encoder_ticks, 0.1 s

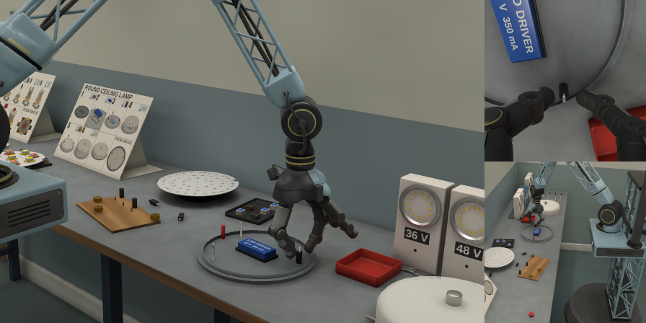R joints 26 39 -14 111 20 28 -35, 565 -376 49, 6 -2 -100, 94 -34 6, 25, tips 0 -25 176, 30 123 158, 0 24 178, -30 120 161. Torso joints 449. Camera -480 -1001 570, 77 58 -27, 61 -80 2
2348,2493,1894,3315,2279,2372,1655,25,0,-25,176,30,123,158,0,24,178,-30,120,161,449

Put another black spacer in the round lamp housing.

2318,2453,1883,3337,2265,2390,1674,26,0,-25,175,30,124,158,0,24,178,-30,125,157,449
